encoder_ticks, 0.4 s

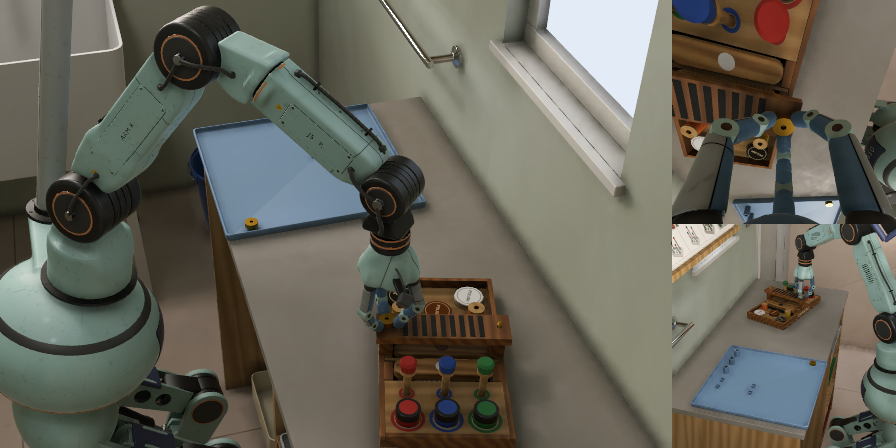R joints 43 20 93 9 59 169, 366 -336 104, 0 0 -100, -82 58 0, 20, tips 0 -18 146, 15 9 147, -16 9 147. Torso joints 164. Base. Camera -55 -1416 1189, 24 75 -61, 95 -30 0
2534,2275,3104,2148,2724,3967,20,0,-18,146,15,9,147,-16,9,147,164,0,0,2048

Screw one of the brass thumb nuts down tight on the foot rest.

2534,2274,3103,2147,2726,3824,27,0,-23,146,19,11,147,-20,11,147,164,0,0,2048
